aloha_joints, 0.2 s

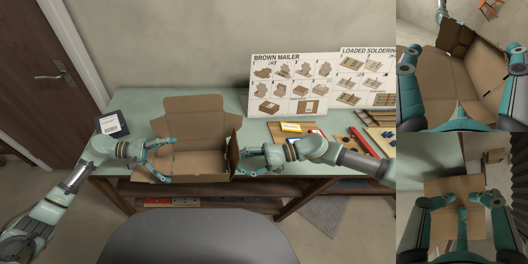R joints 53 62 -81 104 -53 44 27, 424 -149 934, 7 90 -43, -78 32 54, 29, tips 0 -23 146, 20 12 147, -18 12 146. L joints 21 36 -25 95 -87 80 137, 441 93 955, 1 -98 -18, -83 9 -54, 142, tips 0 91 142, 74 -43 144, -87 -51 135. Torso joints 429. Base. Head 0 49. Camera 103 -1 1461, 66 0 -75, 0 -100 0
[0.359, 0.629, -0.444, 1.665, -1.514, 1.396, 2.399, 1.00, 0.000, 0.091, 0.142, 0.074, -0.043, 0.144, -0.087, -0.051, 0.135, 0.927, 1.079, -1.416, 1.822, -0.929, 0.775, 0.477, 0.21, 0.000, -0.023, 0.146, 0.020, 0.012, 0.147, -0.018, 0.012, 0.146, 0.429, 0.000, 0.000, 0.000, 0.001, 0.848]

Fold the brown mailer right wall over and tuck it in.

[0.360, 0.628, -0.444, 1.665, -1.512, 1.398, 2.397, 1.00, 0.000, 0.089, 0.143, 0.075, -0.043, 0.144, -0.083, -0.048, 0.138, 1.023, 0.987, -1.487, 1.780, -1.082, 0.788, 0.512, 0.22, 0.000, -0.024, 0.147, 0.020, 0.012, 0.147, -0.022, 0.012, 0.148, 0.429, 0.000, 0.000, 0.000, 0.002, 0.848]
